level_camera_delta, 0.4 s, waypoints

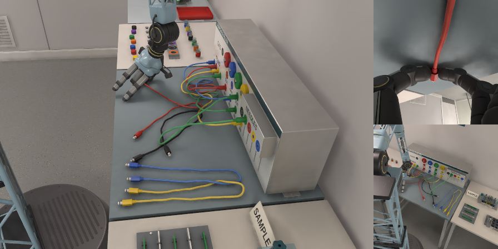R -169 710 1174, -37 90 22, -59 -5 -80, 10, tips 0 -20 157, 30 126 156, 0 13 159, -30 122 159. Camera 1566, 2 62 79, 100 -3 0

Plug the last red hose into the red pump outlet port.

R500485500501500500490t500523485i500489509m500467476r500487509
